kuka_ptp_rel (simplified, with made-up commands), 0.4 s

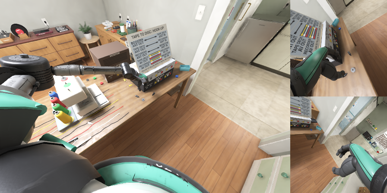R joints 93 113 -47 128 103 -81 20, 314 -398 544, 14 0 -99, 99 0 14, 44, tips 16 17 125, 24 76 125, 6 76 125, -10 40 66, -21 39 59. L joints 78 56 -99 95 57 -37 36, 548 218 149, 0 0 -100, -95 33 0, 43, tips 15 -18 124, 23 -76 126, 7 -75 126, -10 -40 66, -21 -39 59. Torso joints 331. Base. Head 20 48. Camera 94 27 643, 59 23 -77, 34 -94 -2

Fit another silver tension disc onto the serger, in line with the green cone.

R: PTP_REL {A1 -0.04, A2 0.02, A3 -0.10, A4 0.02, A5 -0.06, A6 0.10, A7 -0.01}
R: GRIP(44.0)
L: PTP_REL {A1 -2.29, A2 -2.11, A3 -1.92, A4 -3.10, A5 -3.10, A6 3.51, A7 2.44}
L: GRIP(42.8)
